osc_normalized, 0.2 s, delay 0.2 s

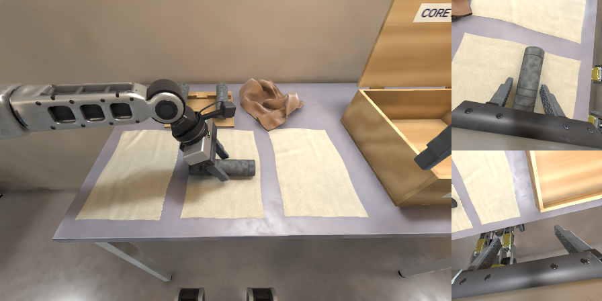R 277 -337 199, 0 0 -100, 0 -100 0, 110. L 395 6 28, 0 -47 -88, -100 1 0, 56. Base. Head 0 49. Camera 118 0 399, 66 0 -75, 0 -100 0

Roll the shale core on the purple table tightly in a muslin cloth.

[0.000, 0.000, 0.000, 0.000, 0.000, 0.000, -1.00, -0.005, 0.042, 0.098, 0.031, 0.000, 0.000, 0.07, 0.000, 0.000, 0.000, 0.000, 0.000]
